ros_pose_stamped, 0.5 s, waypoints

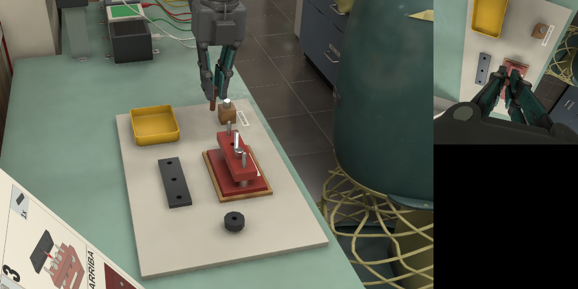R 485 241 172, 6 4 -100, -97 -23 -7, 10. Camera 490 1051 623, -1 -81 -58, -100 1 0
pose: {position: {x: 0.4855, y: 0.2410, z: 0.1716}, orientation: {x: -0.783, y: 0.621, z: -0.012, w: 0.036}}
gripper: {position: 0.0101}

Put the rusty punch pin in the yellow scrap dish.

pose: {position: {x: 0.5765, y: 0.1529, z: 0.1165}, orientation: {x: -0.768, y: 0.610, z: -0.055, w: 0.186}}
gripper: {position: 0.0000}
